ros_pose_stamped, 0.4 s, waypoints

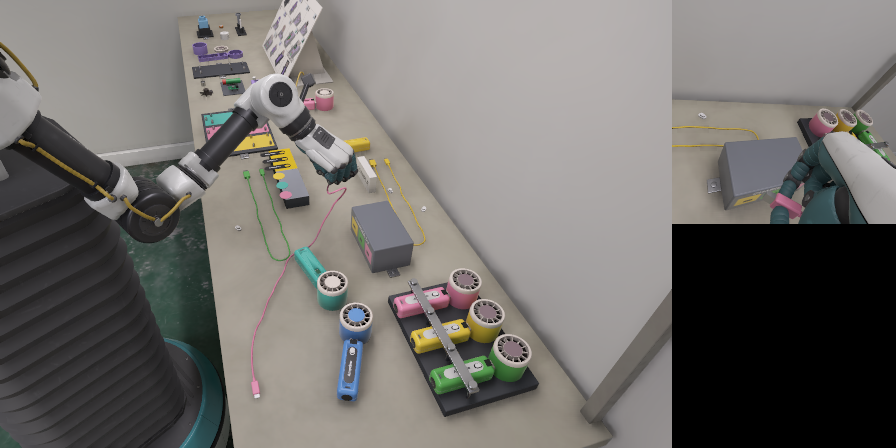R 520 -349 164, 17 5 -98, 35 -94 1, 1, tips 18 33 108, 19 52 109, 6 45 63, -10 43 56, -22 42 51. Base. Camera -53 -886 729, 55 51 -66, 69 -72 1
pose: {position: {x: 0.5201, y: -0.3494, z: 0.1635}, orientation: {x: -0.980, y: -0.178, z: -0.088, w: 0.011}}
gripper: {position: 0.0005}
thumb: {thumb_x: 0.0182, thumb_y: 0.0328, thumb_z: 0.1079}
index: {index_x: 0.0189, index_y: 0.0518, index_z: 0.1092}
middle: {middle_x: 0.0063, middle_y: 0.0447, middle_z: 0.0630}
ring: {ring_x: -0.0105, ring_y: 0.0429, ring_z: 0.0557}
little: {little_x: -0.0218, little_y: 0.0419, little_z: 0.0506}
base: {forward: 0.0000, left: 0.0000, turn_left: 0.000}

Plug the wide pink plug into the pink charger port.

pose: {position: {x: 0.5486, y: -0.3305, z: 0.1712}, orientation: {x: -0.905, y: -0.417, z: -0.075, w: 0.031}}
gripper: {position: 0.0000}
thumb: {thumb_x: 0.0193, thumb_y: 0.0483, thumb_z: 0.0980}
index: {index_x: 0.0232, index_y: 0.0340, index_z: 0.0960}
middle: {middle_x: 0.0062, middle_y: 0.0440, middle_z: 0.0635}
ring: {ring_x: -0.0107, ring_y: 0.0433, ring_z: 0.0554}
little: {little_x: -0.0213, little_y: 0.0416, little_z: 0.0510}
